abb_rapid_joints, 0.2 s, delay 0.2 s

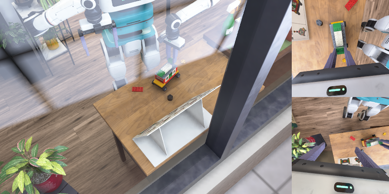R joints 99 51 -67 113 -71 115 -112, 376 -226 372, 0 0 -100, 0 100 0, 128. L joints 93 40 -105 121 -94 78 21, 363 138 144, 0 0 -100, -87 -49 0, 30. Torso joints 392. Base. Camera 1314 -307 1215, -57 17 -81, 34 94 -5
T_ROB_R: MoveAbsJ [99.4,50.5,-67.0,113.0,-71.3,114.9,-112.2], vmax, fine, tool0;
T_ROB_R: g_MoveTo 128.0;
T_ROB_L: MoveAbsJ [93.3,39.9,-104.6,121.3,-94.5,78.1,20.7], vmax, fine, tool0;
T_ROB_L: g_MoveTo 30.4;
Set_torso [391.9];
Set_base [0.0,0.0,0.0];

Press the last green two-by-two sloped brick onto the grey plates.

T_ROB_L: MoveAbsJ [90.7,39.3,-106.1,120.2,-97.6,76.3,20.9], vmax, fine, tool0;
T_ROB_L: g_MoveTo 21.4;
Set_base [0.0,-0.1,0.0];
